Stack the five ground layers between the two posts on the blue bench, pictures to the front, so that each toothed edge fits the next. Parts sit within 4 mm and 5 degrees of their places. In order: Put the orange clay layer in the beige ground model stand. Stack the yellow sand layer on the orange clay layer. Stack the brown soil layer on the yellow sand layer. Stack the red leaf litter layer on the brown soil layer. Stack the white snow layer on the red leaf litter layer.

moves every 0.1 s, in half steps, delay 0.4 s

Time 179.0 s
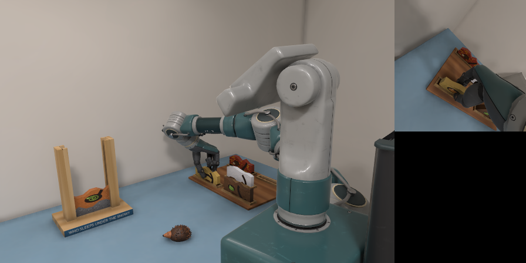C516 R505617540509599494581496559010t515532624i524557625m506558625r490540564l479539558e549563479

R501484497500496500500
R499458498500492500500r500501498l500501498
R492424492500482500500e506460489
R482392484500468500500
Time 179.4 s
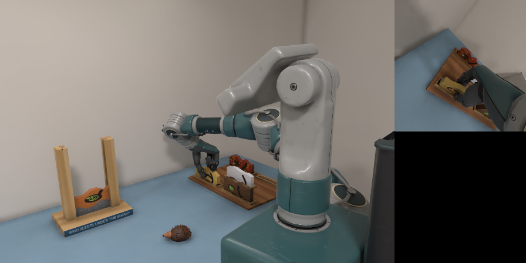C516 R505617540509599494581496559010t515532624i524557625m507557625r490540561l479540555e549563479

R464378472500454500500i499495499r499501499l500501499
R443384460500442500500
R428396451500434500500
R422400447500432500500r500501499
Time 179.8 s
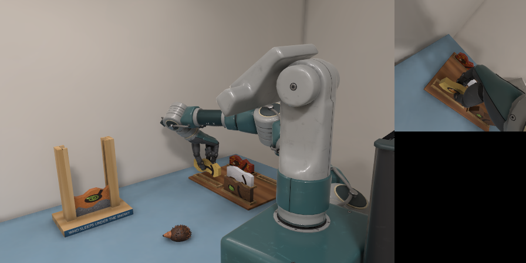C516 R504607540510599495575496566010t514532624i524556625m507558625r491541558l479541553e550558478

R418404444500434500500
R415408442500434500500
R409418438501438502500
R404428436499442503500
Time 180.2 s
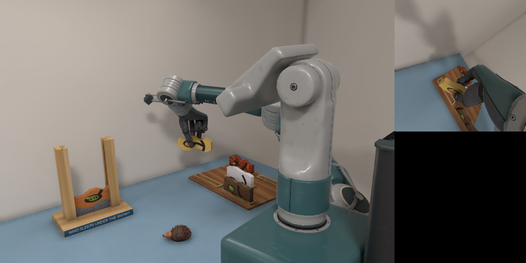C516 R493584532511599499542496591010t514532624i524556626m507558625r490542557l478542552e553547474

R397442432498446501500
R394454429500452500500
R391468426500460500500
R388480425501466502500
